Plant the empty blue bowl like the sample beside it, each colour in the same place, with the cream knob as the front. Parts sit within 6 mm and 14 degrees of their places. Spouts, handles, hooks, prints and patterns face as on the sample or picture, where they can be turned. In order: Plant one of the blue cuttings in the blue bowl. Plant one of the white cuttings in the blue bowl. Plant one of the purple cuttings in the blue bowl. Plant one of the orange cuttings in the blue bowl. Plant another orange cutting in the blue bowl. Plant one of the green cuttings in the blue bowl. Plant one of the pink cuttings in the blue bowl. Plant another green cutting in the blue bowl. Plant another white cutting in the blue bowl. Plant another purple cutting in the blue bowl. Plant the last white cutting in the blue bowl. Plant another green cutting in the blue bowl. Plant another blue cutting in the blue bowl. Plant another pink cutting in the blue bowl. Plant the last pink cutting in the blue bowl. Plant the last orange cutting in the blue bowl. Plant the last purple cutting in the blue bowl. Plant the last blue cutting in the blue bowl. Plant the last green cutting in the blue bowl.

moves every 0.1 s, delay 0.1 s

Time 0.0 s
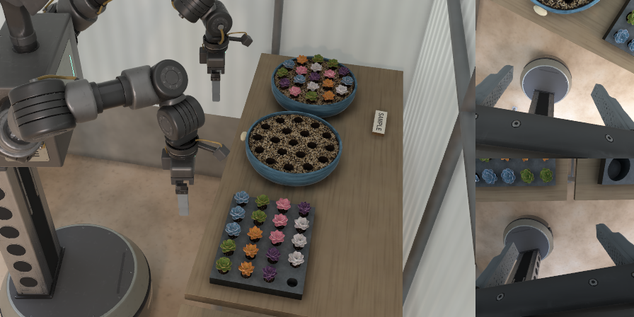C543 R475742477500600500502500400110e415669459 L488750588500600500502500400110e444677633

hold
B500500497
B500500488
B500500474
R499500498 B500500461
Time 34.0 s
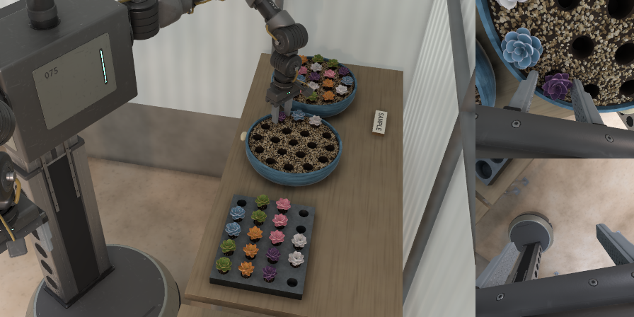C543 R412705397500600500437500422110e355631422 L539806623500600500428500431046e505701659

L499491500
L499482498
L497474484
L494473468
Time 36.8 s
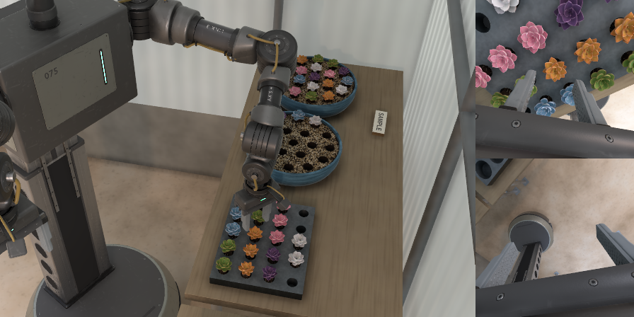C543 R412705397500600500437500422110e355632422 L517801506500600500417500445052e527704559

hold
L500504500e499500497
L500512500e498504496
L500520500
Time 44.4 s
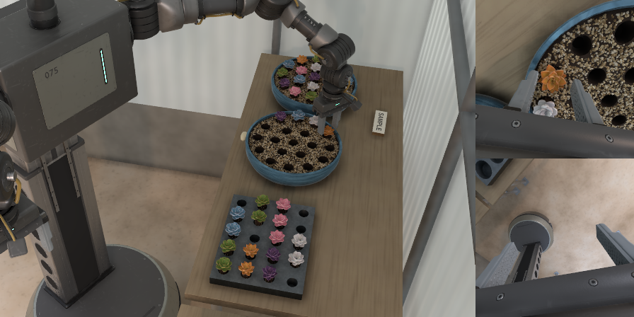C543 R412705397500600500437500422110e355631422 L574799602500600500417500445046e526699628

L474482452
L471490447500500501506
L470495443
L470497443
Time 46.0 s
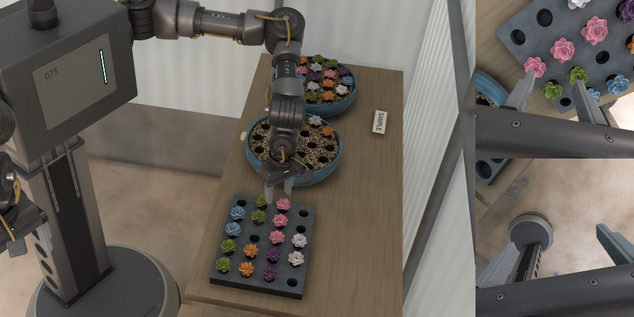C543 R412705397500600500437500422110e355632422 L529795520500600500417500444052e531700574

L470507444
L471508446
L473510450e480510451
L478510460e481507458
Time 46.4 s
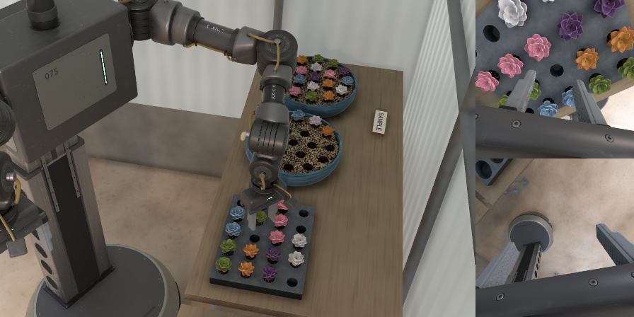C543 R412705397500600500437500422110e355632422 L517799497500600500417500444052e525705554

L484509472
L492506484
hold
hold
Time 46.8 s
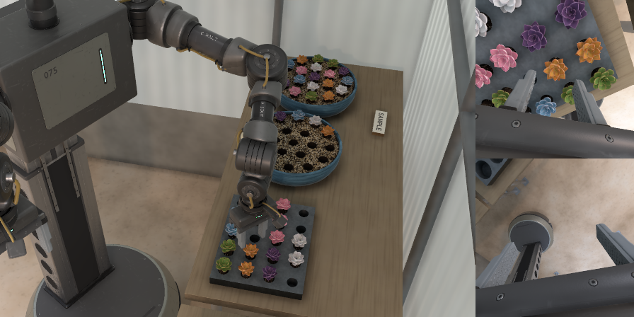C543 R412705397500600500437500422110e355631422 L514801491500600500417500445052e521706546

hold
hold
L500507500
L500516500
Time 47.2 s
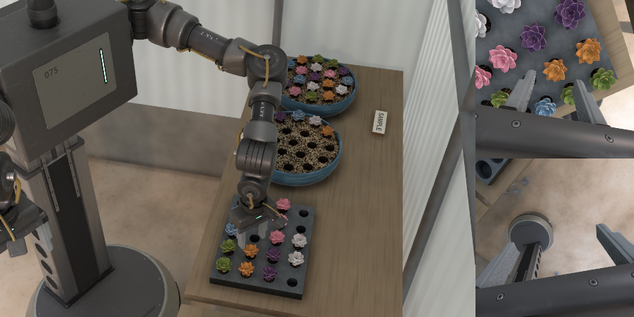C543 R412705397500600500437500422110e355631422 L514802491500600500417500444052e521707546

L500525501
L500526501500500500497
L500522500
L500516500
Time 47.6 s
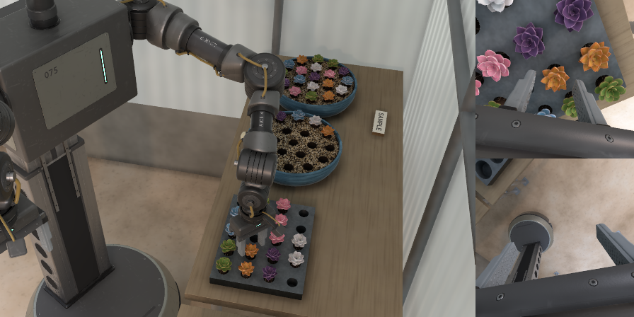C543 R412705397500600500437500422110e355631422 L514811491500600500417500444049e519713545

L500509500500500500497
hold
L500500500499500500497
hold
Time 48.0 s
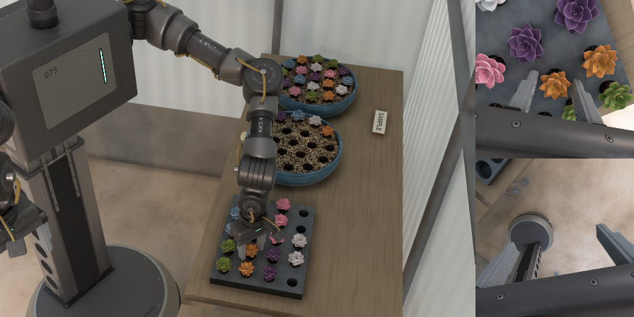C543 R412705397500600500437500422110e355631422 L514813491500600500417500444043e518715545

L500499500500500500497
hold
L500500500500500500497
hold
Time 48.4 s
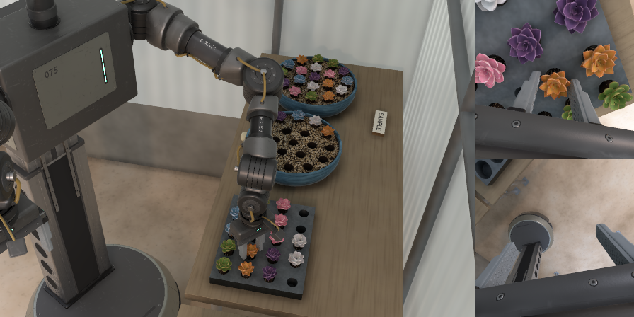C543 R412705397500600500437500422110e355631422 L514813491500600500417500444038e518714545

hold
L500500501500500500497
hold
hold
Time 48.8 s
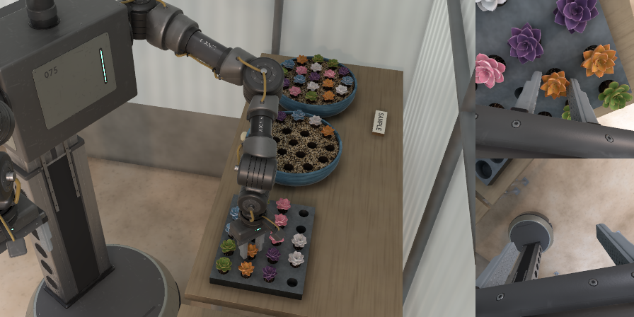C543 R412705397500600500437500422110e355631422 L514813491500600499417499444035e519714545

hold
L500492500500500500497
L500481501500500500496
L503465507500500500508
L506456516e515468519
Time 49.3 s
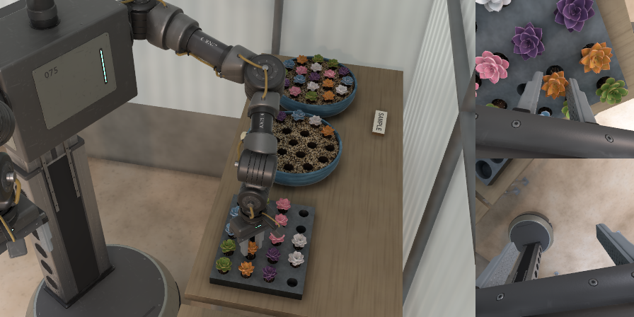C543 R412705397500600500437500422110e355631422 L514807492500600500417500444033e520711547

L512456531500502500508e520465532
L516464544501504500500
L520473554501506500500
L521480557500507500500
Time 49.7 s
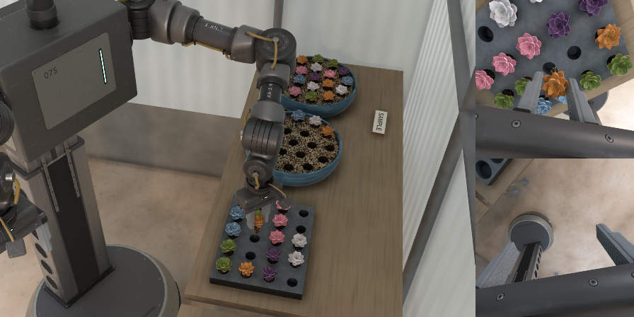C543 R412705397500600500437500422110e355631422 L520792506500600500415500448032e528699561

L522486559500508500500
L522489559500508501500
L521491559501508501500
L522492559501508500500e504490559
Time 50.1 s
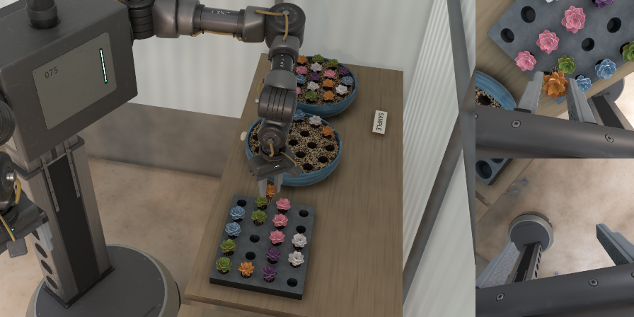C543 R412705397500600500437500422110e355631422 L528787528500600499410500457032e533696585

L522495559501508500500e500492557
L522496560500508500500e496492558
L521497560500507500500
L522498559500507500500
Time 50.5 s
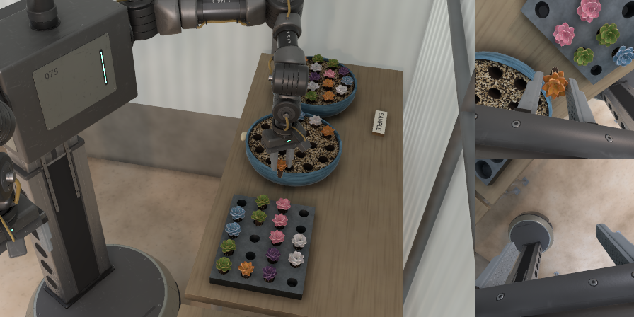C543 R412705397500600500437500422110e355631422 L537786551500600499406500467032e532693607

L522500559501508500500
L523500559500508500500
L523500560500508499500
L522501560500508499500
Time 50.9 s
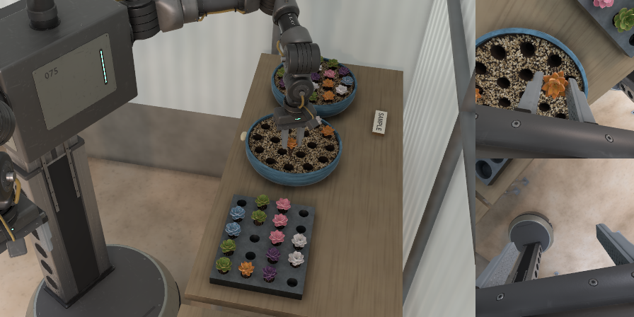C543 R412705397500600500437500422110e355631422 L546786576500600499402500478032e527694626

L522502560501508500500
L522503559501508500500e483501535
L521503556501508500500e484500529
L519503550500508499500
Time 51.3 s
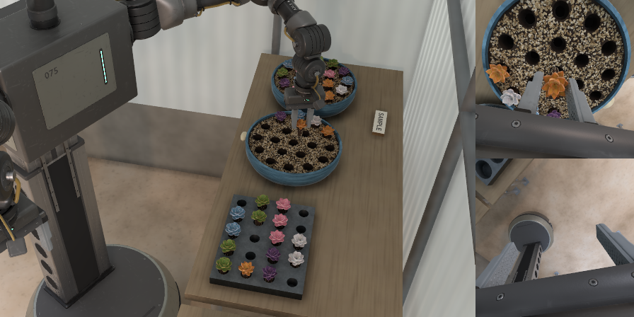C543 R412705397500600500437500422110e355631422 L554787598500600500401500488032e520694640

L514503538500506499500
L509502525500504500500
L504501512
hold
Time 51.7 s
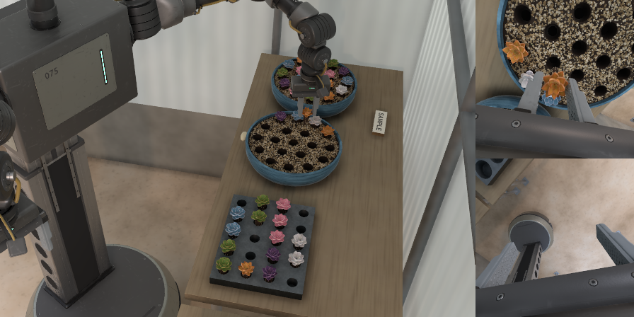C543 R412705397500600500437500422110e355632422 L558788607500600499400499493032e517695645

hold
hold
hold
L500509500
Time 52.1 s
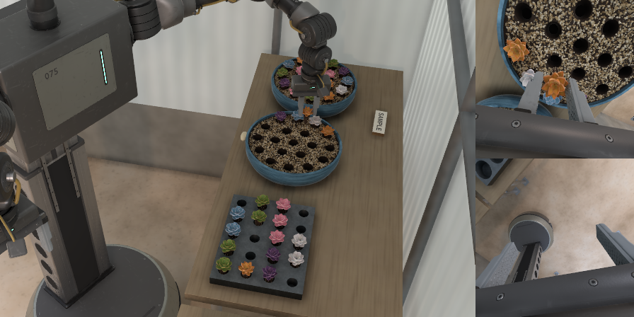C543 R412705397500600500437500422110e355632422 L558788606500600500400500493032e517695645

L500520500
L500530500
L501533499
L500531500500500499500
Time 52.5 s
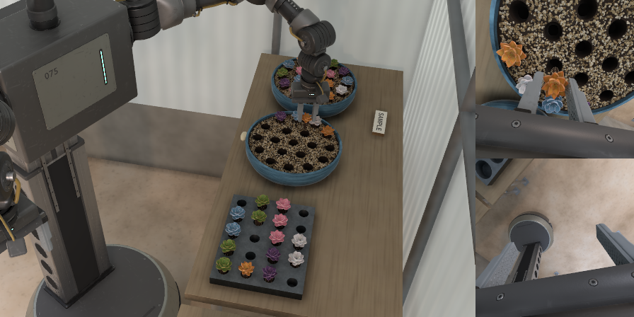C543 R412705397500600500437500422110e355632422 L558798606499600500400499493032e519698642

L500526500
L499518501
L500511500
hold
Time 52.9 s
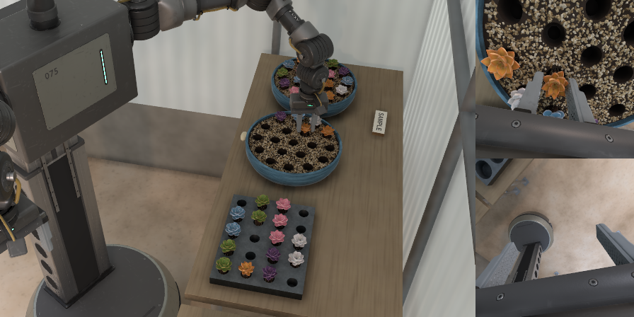C543 R412705397500600500437500422110e355632422 L558805606500600500400500493032e520701640

hold
hold
L500500500500500500513
hold
hold
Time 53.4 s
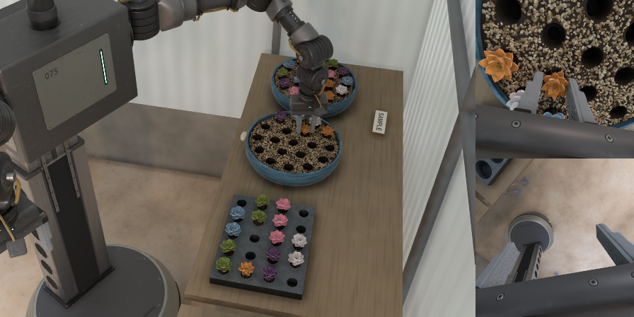C543 R412705397500600500437500422110e355632422 L558805606500600500400500493043e520701640

hold
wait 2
L499496500
L499488500
L496478493
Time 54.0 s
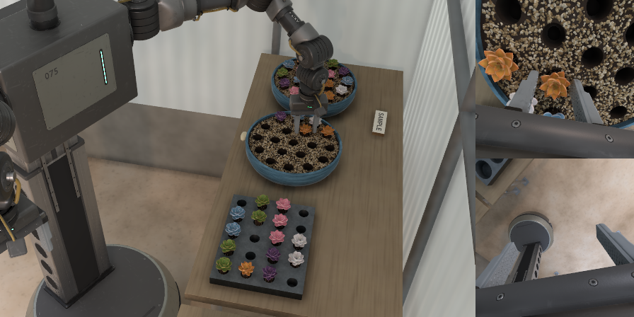C543 R412705397500600500437500422110e355632422 L558804606500600500400500493045e519701641

L491471480e500488501
L483473466500499500500e504488494
L477481453500496500500e509491484
L473490446500493501506e513495475
